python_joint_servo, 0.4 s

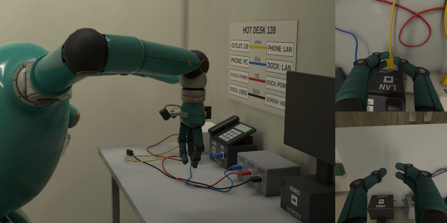R joints 114 109 -90 115 104 -82 -61, 416 -418 154, -1 0 -100, -2 100 0, 19, tips 0 -18 145, 12 17 147, -12 17 147. L joints 111 44 -84 76 96 -76 -38, 594 76 64, 2 -8 -100, 5 100 -8, 8, tips 0 12 144, 12 -11 146, -12 -14 146. Torso joints 389. Base. Camera 24 -1525 471, 28 95 -17, 96 -28 0
right.servo_j([1.981, 1.895, -1.565, 2.005, 1.809, -1.426, -1.069])
right.gripper.move(0.019)
right.move_thumb(0.000, -0.018, 0.145)
right.move_index(0.012, 0.017, 0.147)
right.move_middle(-0.012, 0.017, 0.147)
left.servo_j([1.934, 0.775, -1.469, 1.323, 1.682, -1.325, -0.661])
left.gripper.move(0.008)
left.move_thumb(0.000, 0.012, 0.144)
left.move_index(0.012, -0.011, 0.146)
left.move_middle(-0.012, -0.014, 0.146)
torso.move(0.389)
base.move(0.000, 0.000, 0.000)

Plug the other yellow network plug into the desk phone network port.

right.servo_j([1.979, 1.894, -1.567, 2.004, 1.809, -1.424, -1.069])
right.move_thumb(0.000, -0.019, 0.146)
right.move_index(0.012, 0.018, 0.147)
left.servo_j([1.922, 0.715, -1.471, 1.182, 1.688, -1.320, -0.747])
left.gripper.move(0.000)
left.move_thumb(0.000, -0.009, 0.133)
left.move_index(0.012, 0.005, 0.138)
left.move_middle(-0.012, 0.002, 0.139)
